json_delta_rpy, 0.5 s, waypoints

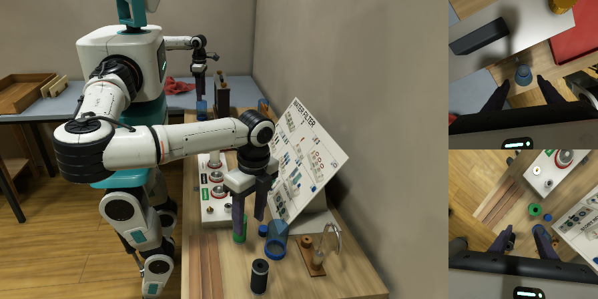R 366 -450 135, 0 0 -100, 81 59 0, 61. L 267 437 131, 1 0 -100, -23 -97 0, 76. Base. Camera 260 -941 648, 8 85 -52, 100 -9 0

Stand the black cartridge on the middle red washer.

{"right": {"position": {"x": 14.6, "y": -89.2, "z": -11.3}, "rotation": {"roll": -0.5, "pitch": -0.1, "yaw": 10.0}}, "left": {"position": {"x": -0.1, "y": 0.0, "z": 0.0}}}
